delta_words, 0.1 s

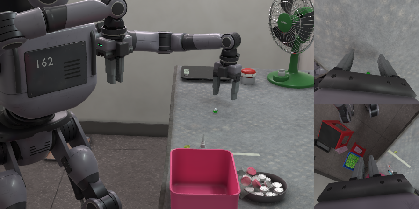R -115 502 1429, 0 100 0, 75 0 66, 17. L 269 716 1871, -5 100 -4, 78 1 -62, 70. Camera 754, 1 38 93, 100 -1 0

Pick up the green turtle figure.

R right 0 tipaway 0 L left 2 up 3 near 6
